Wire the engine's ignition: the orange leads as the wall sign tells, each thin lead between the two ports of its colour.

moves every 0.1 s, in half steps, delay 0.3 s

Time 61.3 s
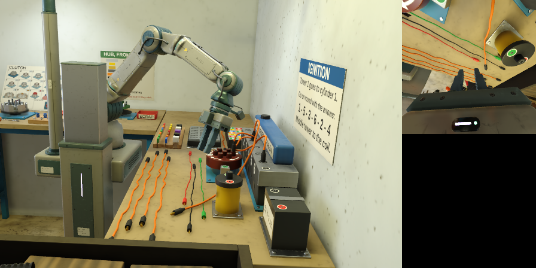C515 R505592534465590473561500421025e461507601

R482552448479474519500
R483550452480476517500
R484548458480478515500
R485540466482480513500
R490532473485482510500
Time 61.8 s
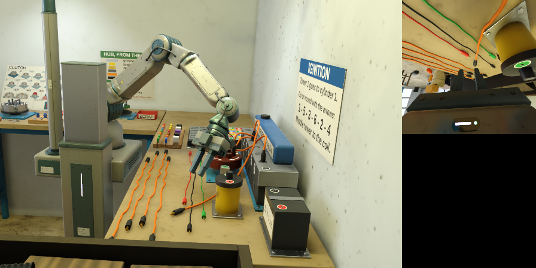C515 R500606520459576449578501437025e470515601

R491522481489488506500
R494516489490492503500
R497508494494494503500
hold
R500500500500500500500
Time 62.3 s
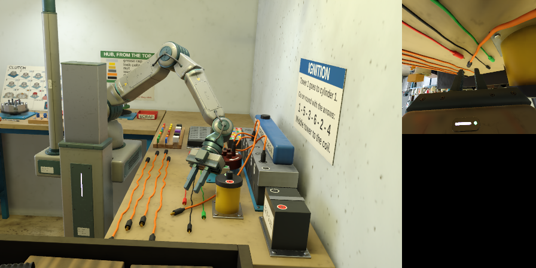C515 R497614513461565435586500449025e476520603

hold
hold
hold
R498498500
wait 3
R492508487
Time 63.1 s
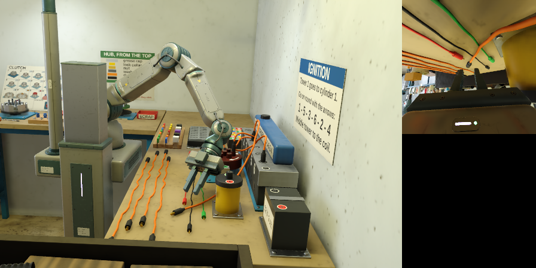C515 R497615513461564434586500450025e476520604

R484516474
R476524459500502500500
R472528452
R473524456
R479520467
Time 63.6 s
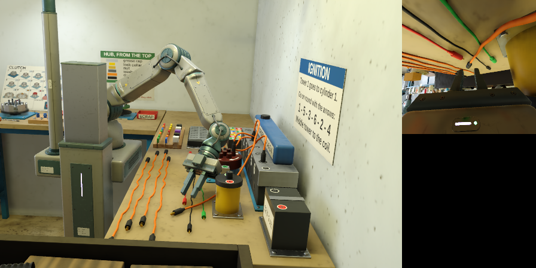C515 R494618508461564434586500449025e476523601

R487518478
R489520483e499514482
R495518491
R497514496
R500508498
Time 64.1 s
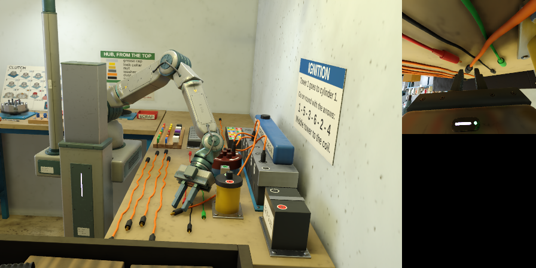C515 R489624499461564434586500449025e477528594

hold
hold
R500504498
R500502498500500500475
hold
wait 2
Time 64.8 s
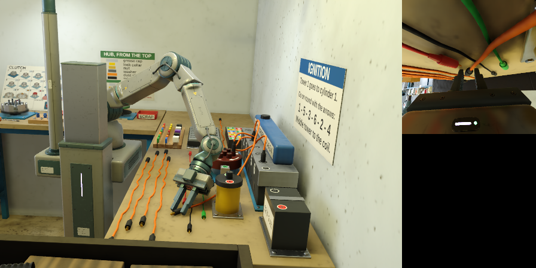C515 R489625499461564434586500449024e477528594

hold
hold
hold
hold
hold
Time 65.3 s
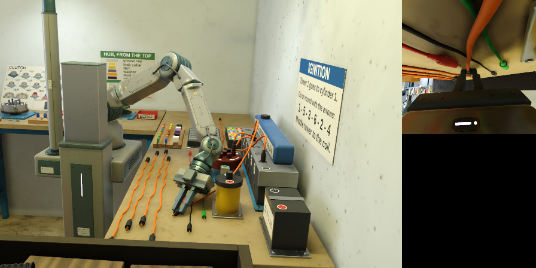C515 R489625499461564434586500449014e477529594

hold
R501484504506504497500
R502464512511508494500
R506446527519514489500
R511442545522518485500
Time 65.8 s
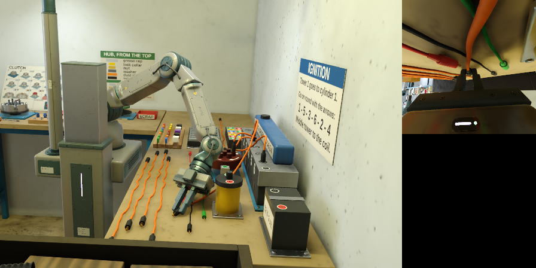C515 R489624499460565435585500448014e476527593

R517444560524520482500
R520448568525520480500
R523452573525522478500
R521456576525522478500
R522462580525522476500
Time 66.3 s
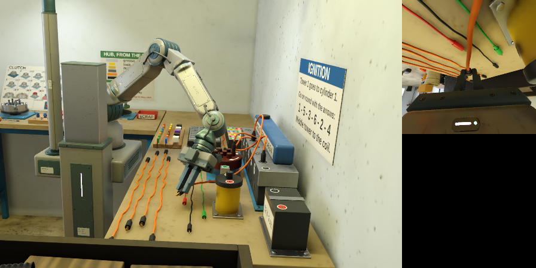C515 R492610511462581455576500435014e465514593

R524464581523522476500
R524464581522522474500
R524464581520522475500
R524464581520522473500
R527466583518522473500
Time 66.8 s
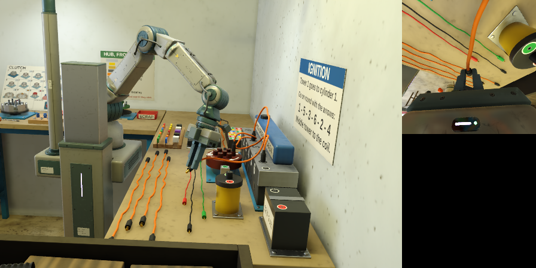C515 R499599532476595481562500421014e454503597

R526466581518522471500
R527468583516520471500e449464524
R526468581514520472500
R526468579514522470500
R528472579513522468500
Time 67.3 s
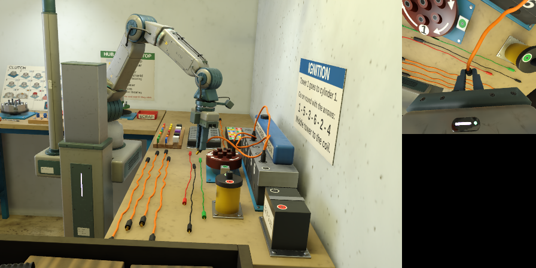C515 R506590554499600499545500411014e442494604

R530476578511522468500
R532480576510520470500
R535486572509520468500
R538496567507520467500
R540504563505520467500
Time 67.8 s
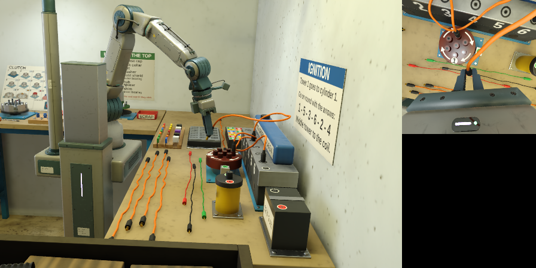C515 R513582575528596507526500403014e430486613

R545518558505520469500
R548532547504520471500
R543544530502516475500
R537548519499512480500
R527542508500508486500e520518444
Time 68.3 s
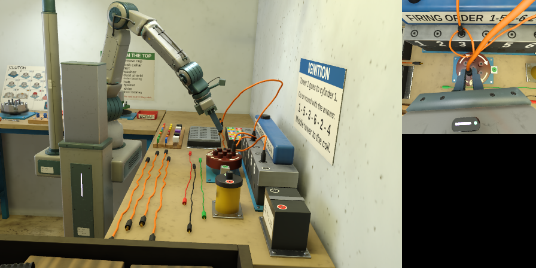C515 R525585591555583504507500400014e427485618

R518530501501506492500e509518440
R510514499e502512459
hold
hold
hold
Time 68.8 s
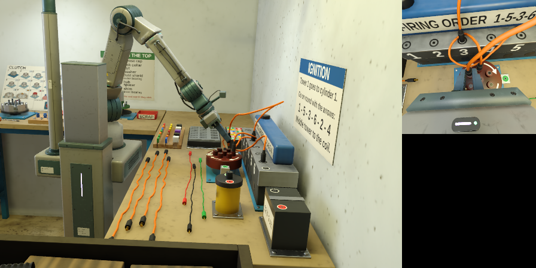C515 R531595594564577500499500400014e431488606

hold
hold
hold
hold
hold
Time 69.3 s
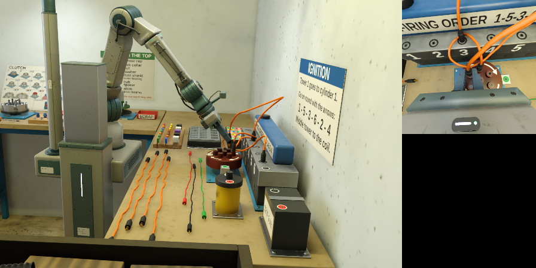C515 R531595594564577500499500400014e431488606

hold
hold
hold
hold
hold
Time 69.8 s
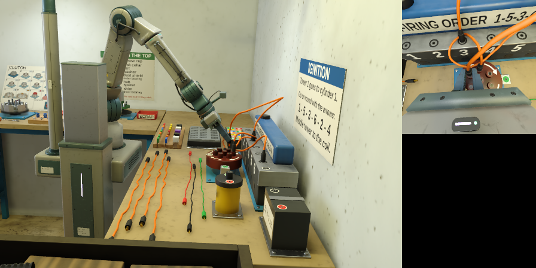C515 R531595594564577500499500400014e431488606

R500506500
R500512498
R499512496
R500510498
R500510502
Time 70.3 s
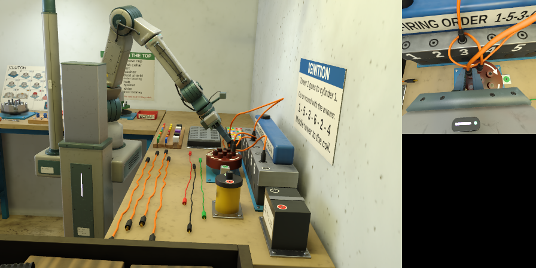C515 R531596594564577500499500400014e431489603

R500512502
R500512500
R502514500
hold
hold
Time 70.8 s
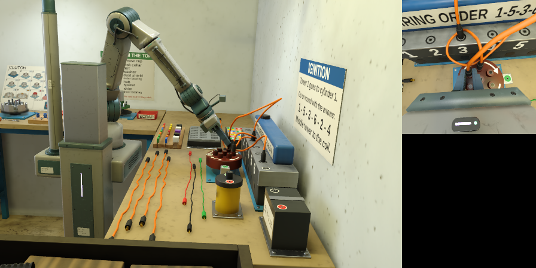C515 R531598593564576500499500400014e430492595

hold
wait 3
Re507498509
hold
hold
Re507498507
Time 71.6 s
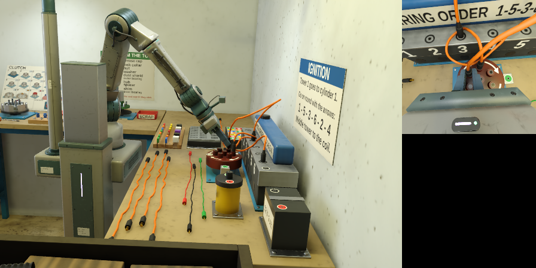C515 R531599593565576500499500400014e430492594

hold
hold
R500514500e510504499
R500524500e515508492
R500530500e518512485
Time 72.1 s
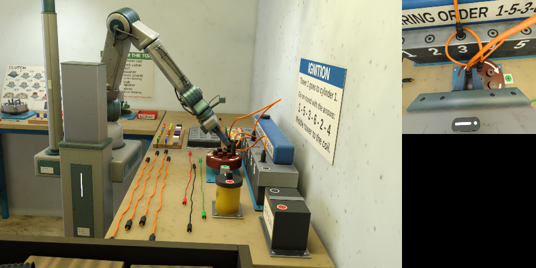C515 R531599593564576500499500400014e431492596

R500534500e518514483
Re515510490
hold
hold
hold
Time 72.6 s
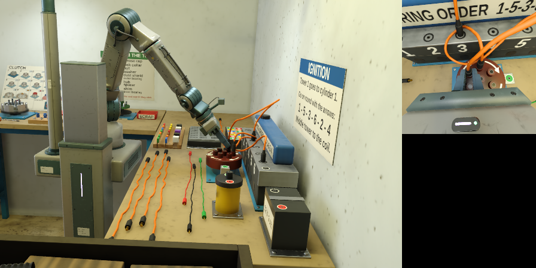C515 R531600593566575499499500400014e431493593

hold
R500512502
R500500502
R500498502
hold
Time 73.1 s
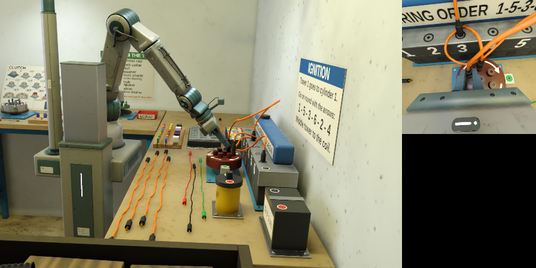C515 R531600593566575500499500400014e431493593

hold
hold
hold
R500498500500500500510
R500498500500500500506
hold
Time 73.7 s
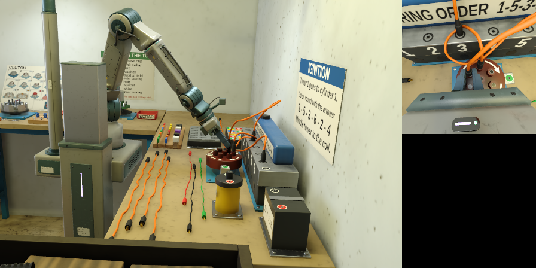C515 R531600593564577500499500400014e432492596

hold
R500500500
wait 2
R494496501
R490490500
R482480501
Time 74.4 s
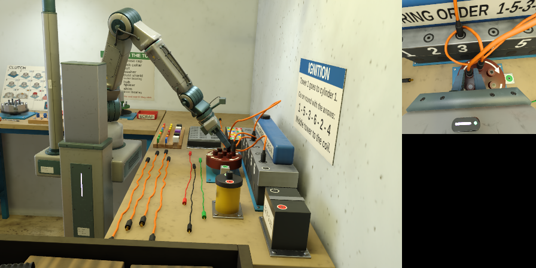C515 R531600594564577500499500400020e432492596

R476474500498500502500
R462474500499506506500
R448482502500512512500
R442488503503518518500
R444492502503520522500
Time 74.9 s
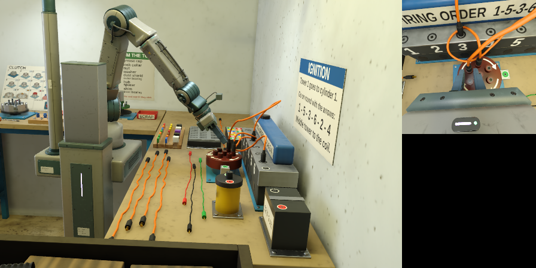C515 R525595593563578498498500400020e425488602

R448494502504524524500
R449498500504526526500
R453504499506528527500
R457506496506528527500
R461508498508528527500
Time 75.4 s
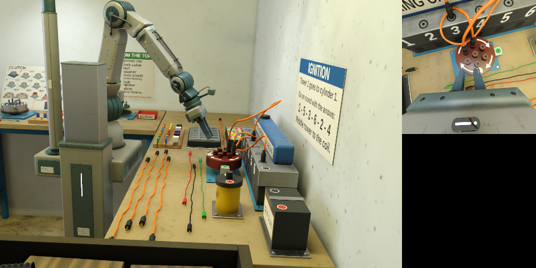C515 R511593594545589490479500402020e421483622

R464510501510528527500
R466512503512528527500
R468512503514526524500
R468512503514526524500
R468512503516526524500
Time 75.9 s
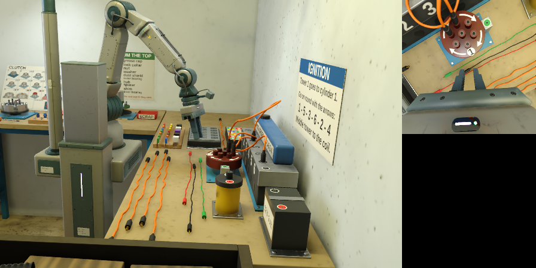C515 R500595594519598490454500411020e423483623

R472512502515526522500
R472512502517526522500
R470512504519528519500e520510475
R470514502519528519500e518510473
R470512502519526519500
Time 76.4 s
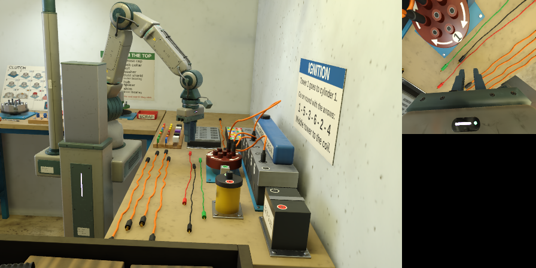C515 R492598595497600502434500425020e429485619

R472512504521526517500
R474512504523526517500
R472514502524526515500
R474514504524528515500
R474514504524528513500
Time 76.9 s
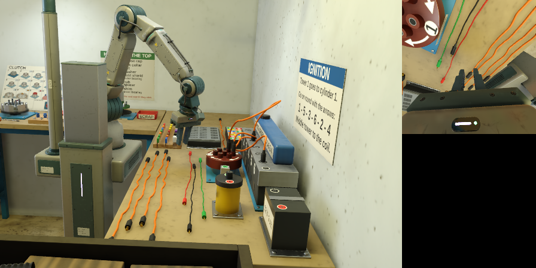C515 R485602596484596523417500443020e434488612

R475514506524526513500
R475516506526526510500
R477518508526526508500
R479518509526526508500
R481520511525526506500
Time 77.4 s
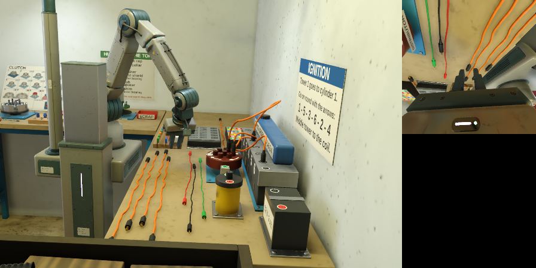C515 R478606597482585549406500466020e438492604

R484522513525526504500
R488520514523522503500e504522457
R492518513521518503500
R496516513514514502500
R498514510510510500500
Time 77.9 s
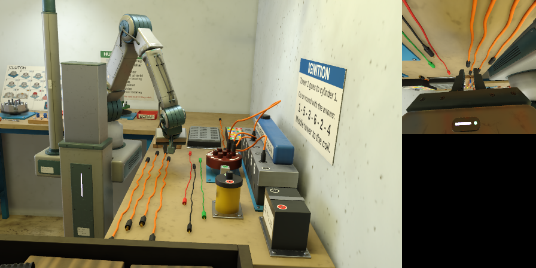C515 R473611600492571570401500489020e441497593

R499510508506506499500
hold
hold
hold
hold
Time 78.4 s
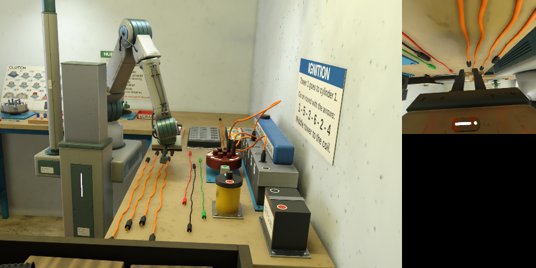C515 R472614602498564577400500497020e442500588

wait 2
R498508512500502500500
R498516527
R498524541
R499530549500502500500
R501528544
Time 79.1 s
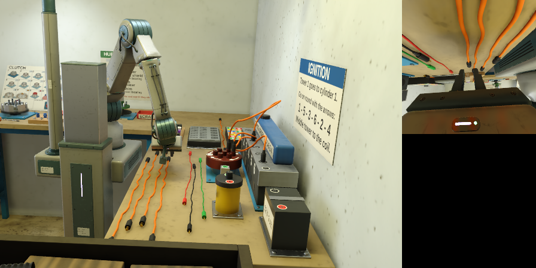C515 R472616605498564577400500498020e443500589

R499520535
R500518524
R501520518
R500516512
R499510506
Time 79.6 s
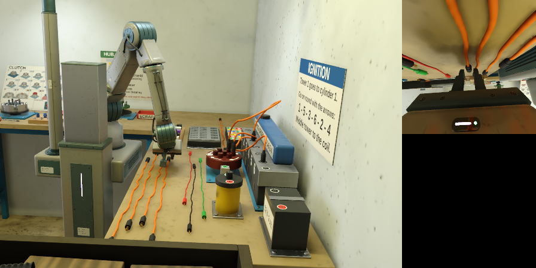C515 R472623615499564577400500499020e446502589

hold
R500504502500500500480
hold
hold
hold
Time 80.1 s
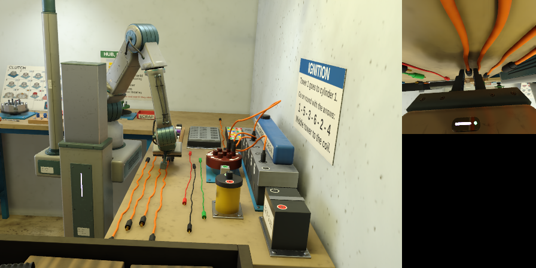C515 R472625617499564577400500499014e448504588

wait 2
R503486506494496499500
R505466509488492500500
R511444521482488499500
R519434530477482497500e454442582
R528432536473480498500
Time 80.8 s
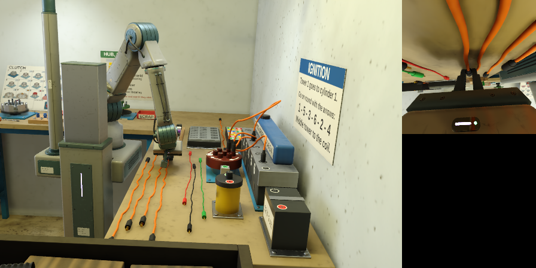C515 R472621618497567574400500496014e446500593

R532436540471478496500
R536442541471478494500
R540446538471478492500
R544450534473478492500
R547454529472478490500
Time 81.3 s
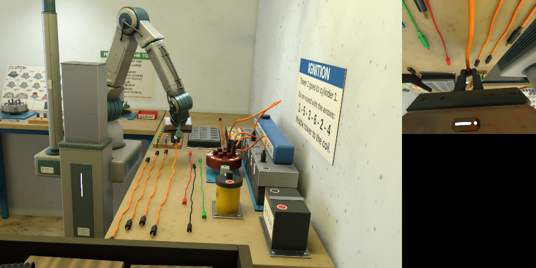C515 R480604627487584553403500477014e434487615

R550458525472478490500
R552460523472478488500
R555462516474478488500
R556466512474478486500
R559470505475478483500
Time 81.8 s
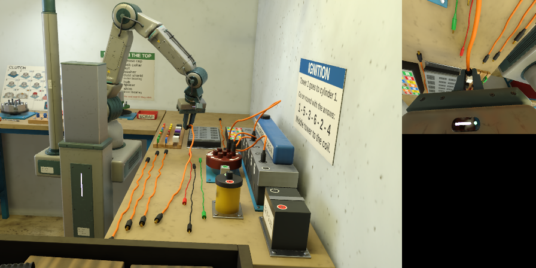C515 R493592635487595527409500458014e428484625

R563472501475478483500
R566474494475478483500
R569476488475478482500
R568478484477478479500
R568480480477478479500
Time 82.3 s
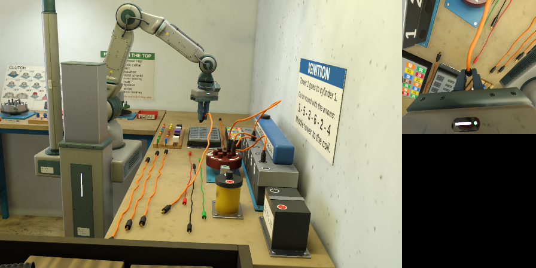C515 R509584636498600502420500440014e431485629

R571484477479478479500e520508497
R571488475479478479500
R571492471480478477500
R571494471482478474500
R570500469482478474500
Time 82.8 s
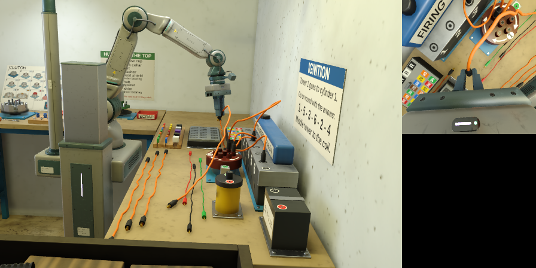C515 R528579631518597484433500425014e437487629

R570504467482478474500
R564510470484478476500
R556516471486480476500
R544522473489484477500
R534524481491486481500
